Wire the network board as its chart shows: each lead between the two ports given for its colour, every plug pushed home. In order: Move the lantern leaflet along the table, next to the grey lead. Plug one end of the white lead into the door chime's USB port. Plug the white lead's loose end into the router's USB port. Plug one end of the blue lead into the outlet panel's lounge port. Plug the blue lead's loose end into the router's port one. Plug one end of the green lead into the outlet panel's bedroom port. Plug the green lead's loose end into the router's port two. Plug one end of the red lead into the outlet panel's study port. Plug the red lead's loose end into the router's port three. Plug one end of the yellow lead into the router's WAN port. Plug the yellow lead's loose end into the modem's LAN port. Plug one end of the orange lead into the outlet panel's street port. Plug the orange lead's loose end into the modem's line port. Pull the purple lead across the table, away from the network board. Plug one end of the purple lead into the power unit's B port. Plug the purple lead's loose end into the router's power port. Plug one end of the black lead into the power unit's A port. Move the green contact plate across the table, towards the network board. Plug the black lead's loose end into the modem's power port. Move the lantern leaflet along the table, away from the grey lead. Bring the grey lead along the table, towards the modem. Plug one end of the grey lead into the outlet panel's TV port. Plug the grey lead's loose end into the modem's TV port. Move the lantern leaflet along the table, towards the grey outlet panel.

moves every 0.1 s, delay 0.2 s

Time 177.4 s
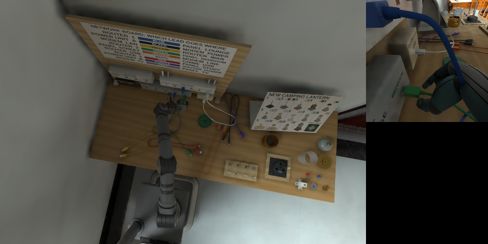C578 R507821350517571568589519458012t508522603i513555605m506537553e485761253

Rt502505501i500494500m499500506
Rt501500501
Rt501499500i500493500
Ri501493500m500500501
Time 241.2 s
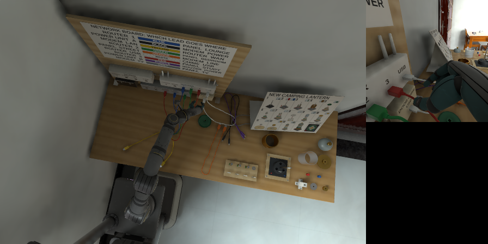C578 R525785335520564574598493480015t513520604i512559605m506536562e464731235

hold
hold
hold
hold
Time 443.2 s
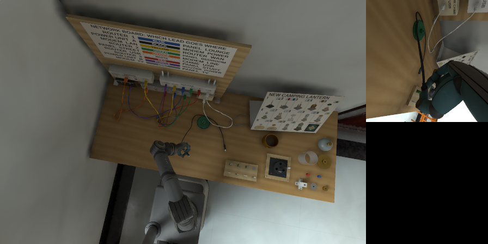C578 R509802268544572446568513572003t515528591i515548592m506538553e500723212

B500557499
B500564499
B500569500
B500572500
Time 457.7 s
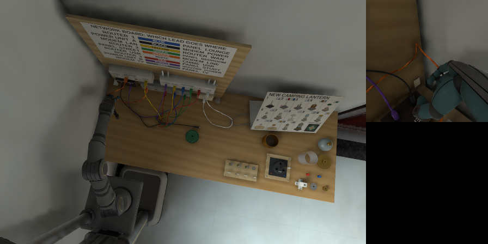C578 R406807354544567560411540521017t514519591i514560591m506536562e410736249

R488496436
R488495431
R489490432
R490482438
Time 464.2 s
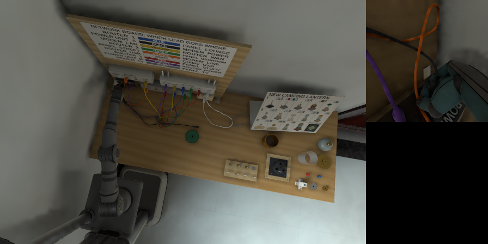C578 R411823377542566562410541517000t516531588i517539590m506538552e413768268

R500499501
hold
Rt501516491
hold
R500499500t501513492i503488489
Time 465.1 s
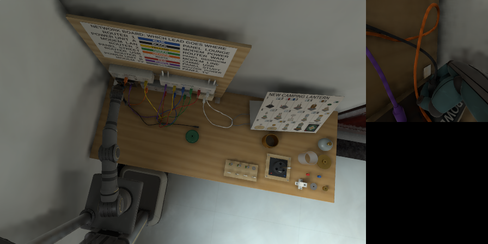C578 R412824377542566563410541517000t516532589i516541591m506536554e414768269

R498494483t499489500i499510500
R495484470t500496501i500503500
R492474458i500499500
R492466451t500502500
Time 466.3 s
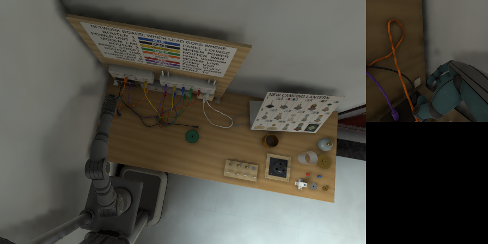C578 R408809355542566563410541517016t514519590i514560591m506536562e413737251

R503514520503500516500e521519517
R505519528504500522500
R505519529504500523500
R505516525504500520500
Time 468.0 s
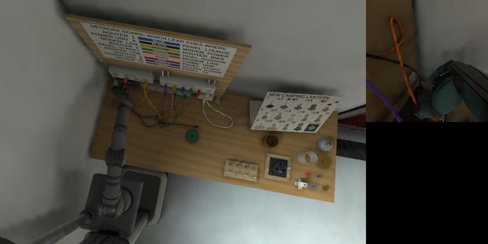C578 R409820372518572567402507519013t514521590i514557591m505536562e425756264

R501503503t500496502i499505502m500500501
Rt500496502m500500501
Rt500495502
Rt501497501
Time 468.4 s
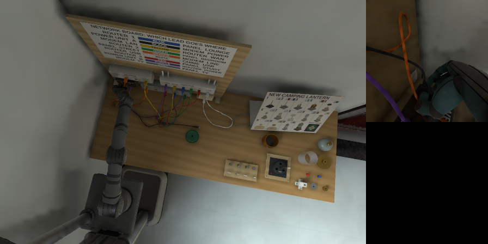C578 R410822374518572567402507519007t514525589i515553590m505536561e425760265

hold
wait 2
R500500500500499501500t501505499i501495500
Rt500506499i500495500
R500501500i500495500
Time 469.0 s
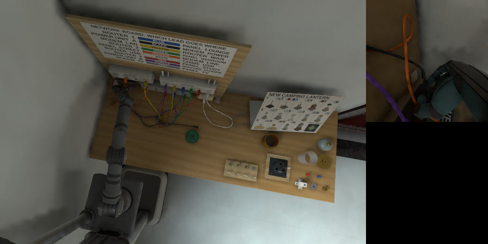C578 R410822374518572567402507519014t514520591i514557592m505537562e425760265

Ri500495500
Rt501502500i501495500
Rt501502500i501495500
Rt501503500i501495500
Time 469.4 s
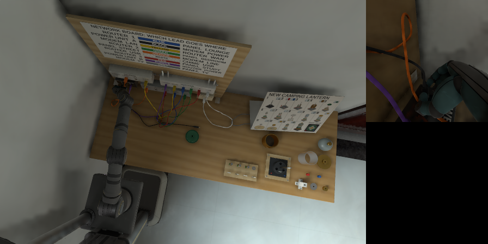C578 R410822374517572567402507518006t514525590i515551592m505537562e425761265

Rt501503500i500500499
Rt501499500i500498499
Rt501505497i501493496m500500499
Rt501510495i502488494m500500497
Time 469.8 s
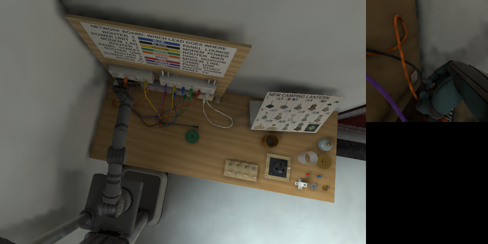C578 R410822374517572567402507518003t514527591i516548592m505537562e425761265

Rt502514493i503486492
Rm500500497
Rt502515492i503486491m500500497
hold
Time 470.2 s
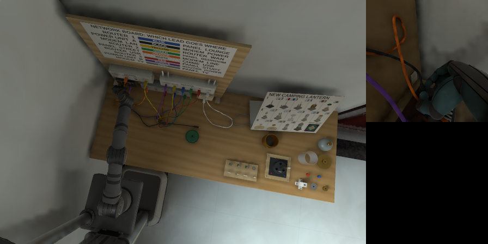C578 R410822374517572567402507518002t514527591i515546592m505537559e425761265

Rm500500497
hold
hold
Rm500500498
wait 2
R501499501m500501499
R501498502
R501497502
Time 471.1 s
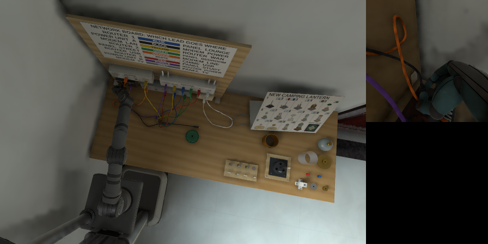C578 R410822374517572567402507518002t514527591i515546592m505537554e425761265

R501497503
hold
R501498503
R501499503
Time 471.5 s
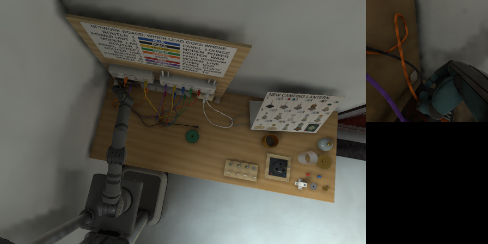C578 R410821374517572567402507518003t515527591i516546592m505538553e425761265

hold
hold
hold
hold
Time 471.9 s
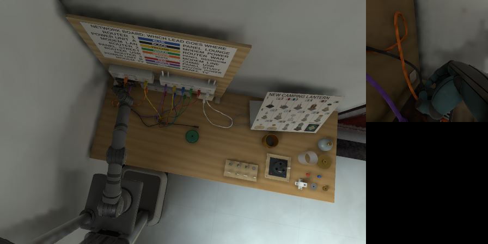C578 R409821374517572567402507518003t515527591i516546592m505538553e425761266

Rt501514493i503488492
Rt500507496i501497496m500499504
Rt499499499i499507499m500500506
R501500501t499496500i499510500m500499508
Rt499494501i499510501
Rt499494501i499505501
hold
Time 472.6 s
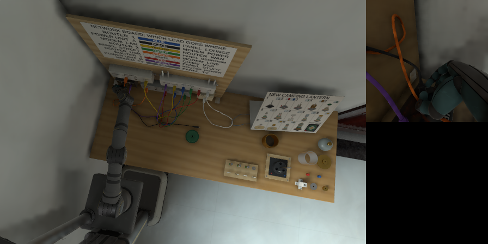C578 R410821375517572567402507518007t515525590i515553591m505536560e425762266

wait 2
R501500499
R501501499
R501502499t500501500
R500503499
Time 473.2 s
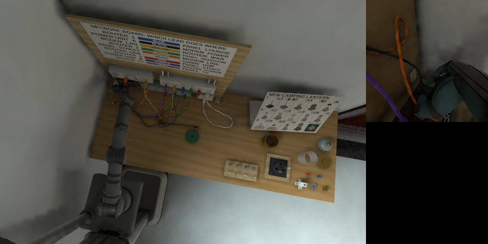C578 R410821375517572567402507518013t514521591i514556592m505536562e425761266

Rt501501500
Rt501501500
Rt501501500
hold
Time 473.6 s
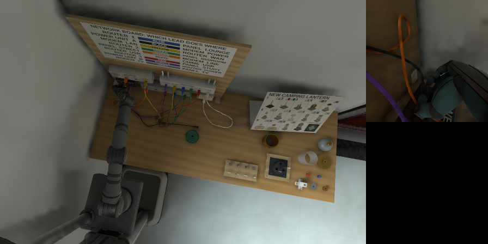C578 R410822374517572567402507518013t514521591i514556592m505536562e425761266

Rt501501500
hold
R501501499t501502500
hold
R501501499
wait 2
Rt500504500i501495500
hold
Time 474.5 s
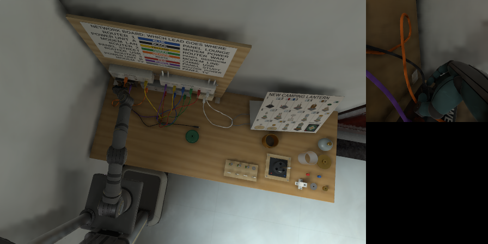C578 R410822374517572567402507518011t515523591i514556592m505536562e425761265

Ri501495500
Ri500495500
Rt500502500i500495500
Rt501502500i501495500
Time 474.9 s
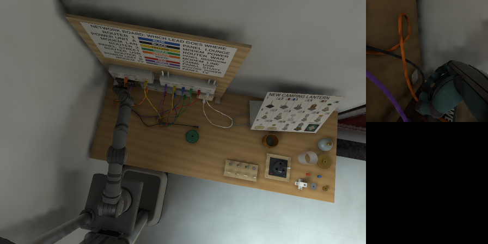C578 R410822374517572567402507518005t514526591i515551592m505536562e425761265

Rt500499499i500499499
Rt501503498i501495497
Rt501508496i501491495m500500498
Rt502512495i502489494m500500497
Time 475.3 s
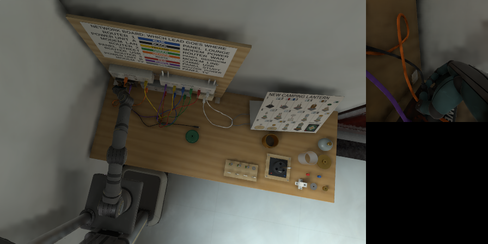C578 R410822374517572567402507518004t514526591i515548592m505536562e425761265

hold
Ri502489494m500500497
hold
Rm500500497
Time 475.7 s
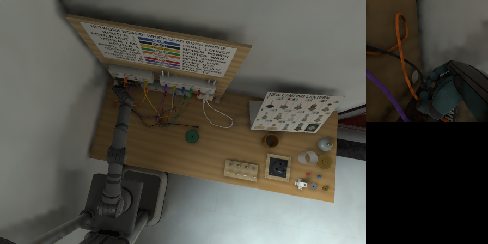C578 R410822374517572567402507518002t514527590i517547592m505536559e425761265

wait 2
Rt502512495i501488493m500500498
R500499501
R500498502
Rt502512494m500501498
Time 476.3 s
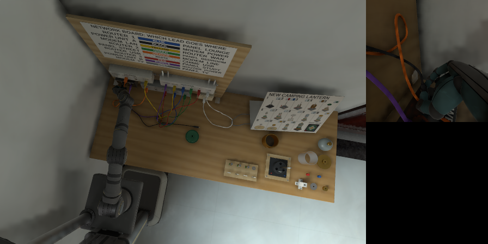C578 R410823374517572567402507518002t514527591i516547592m505536555e425761265

R500498503
hold
R501499503
hold
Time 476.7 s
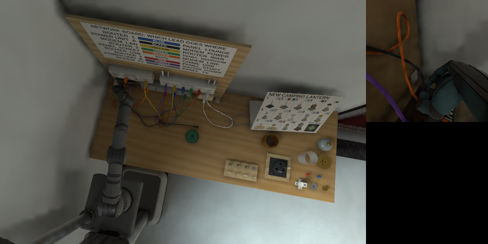C578 R409822374517572567402507518003t515527591i516547593m505537553e425761265

hold
hold
R501499502
R501498501
hold
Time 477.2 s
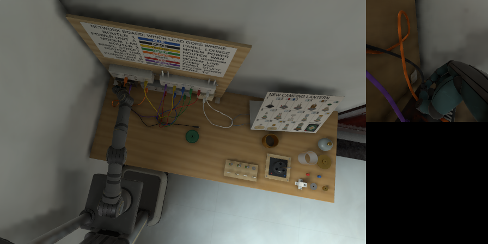C578 R409822374517572567402507518003t515527591i516547593m505537553e425762266

R501497501
hold
hold
hold
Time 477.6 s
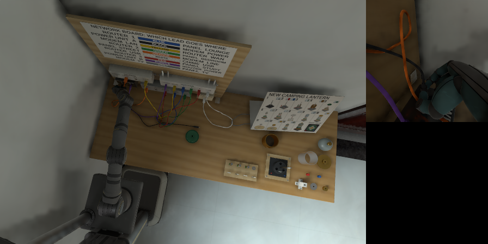C578 R409822374517572567402507518003t515527591i516547593m505537553e425761265

hold
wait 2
Rt502515493i503486491
Rt502518490i504483488
R501499502
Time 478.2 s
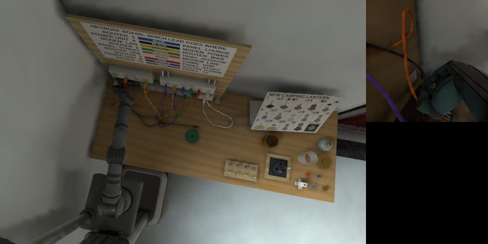C578 R409822374517572567402507518003t515527591i516547593m505537553e425761265

R502499503
R502499504
R503499505
hold
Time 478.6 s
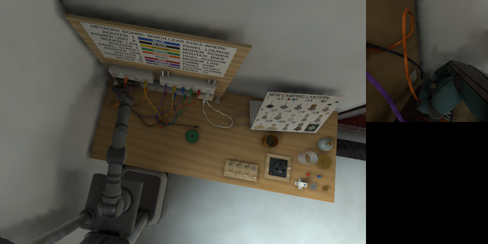C578 R409821374517572567402507518003t515527591i515547592m505537553e425761266

hold
hold
hold
hold
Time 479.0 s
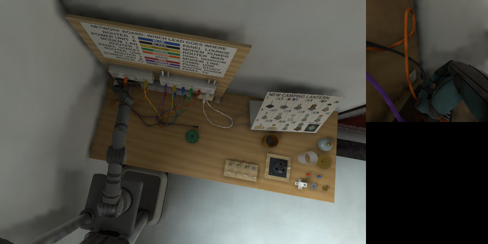C578 R409821375517572567402506518003t516527591i515547592m505537553e425762266

R504500503t501521487i504481486
Rt502524484i506478483
R505501504t502525484i506478482
R505501505t502525483i505478482
R506501506
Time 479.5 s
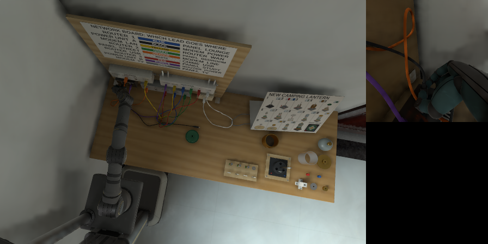C578 R409821375517572567402506518003t517527591i516546592m505537553e425762266

R506501507
R506501508
R506501508
R506501507
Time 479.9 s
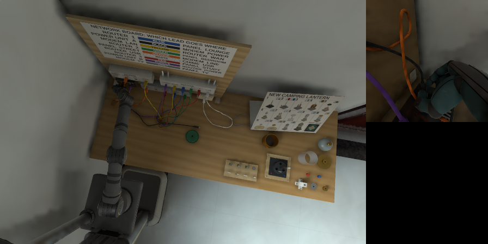C578 R410821375517572567402506518002t518527591i516547592m505537553e424763266

R506501506
hold
hold
hold
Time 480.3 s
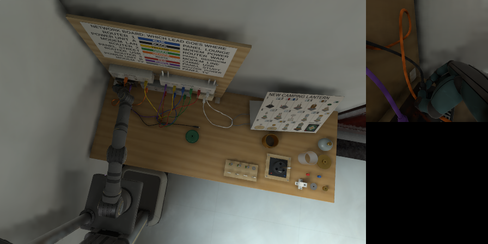C578 R410821376517572567402506518002t518527591i516547592m505537553e424765267

hold
R504501503t501525483
R502500500500500500500t499518490i503485489m500500502
R502499499t497505496i500500497m500499506
R502499498t496493499i498512499m500500507
R500495489t496490500i498513500m500501506
